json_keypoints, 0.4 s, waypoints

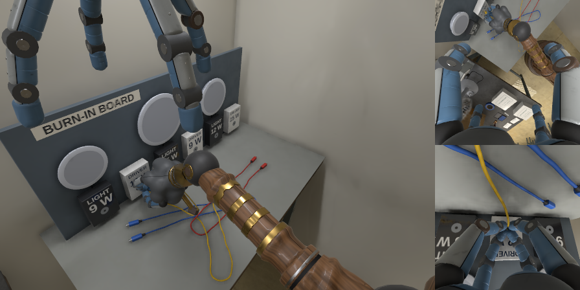R 858 200 60, 71 19 -67, 28 81 52, 4, tips 0 -14 179, 15 1 179, 1 9 175, -10 -3 177. L 617 279 501, 0 0 -100, 0 -100 0, 195, tips 0 110 179, 110 0 179, 0 -110 179, -110 0 179. Camera 348 397 616, 57 -55 -60, -68 -73 2
{"right": {"points": [771.7, 177.8, 141.4, 854.1, 190.4, 54.2, 860.9, 209.8, 66.8], "thumb": [0.0, -14.4, 178.8], "index": [14.8, 1.3, 179.2], "middle": [0.9, 9.3, 175.4], "ring": [-9.5, -3.5, 176.8]}, "left": {"points": [617.1, 279.4, 621.5, 617.1, 171.5, 501.6, 616.8, 386.9, 501.3], "thumb": [0.0, 109.8, 178.8], "index": [109.8, 0.0, 178.8], "middle": [0.0, -109.9, 178.8], "ring": [-109.8, 0.0, 178.8]}}

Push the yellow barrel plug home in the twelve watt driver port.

{"right": {"points": [776.1, 178.4, 139.4, 859.3, 192.1, 53.4, 865.4, 209.8, 64.9], "thumb": [0.0, -12.6, 177.4], "index": [10.1, 0.3, 175.9], "middle": [-0.1, 11.6, 176.2], "ring": [-9.5, -0.4, 176.7]}, "left": {"points": [618.7, 279.7, 620.7, 618.7, 171.9, 500.8, 618.4, 387.3, 500.6]}}
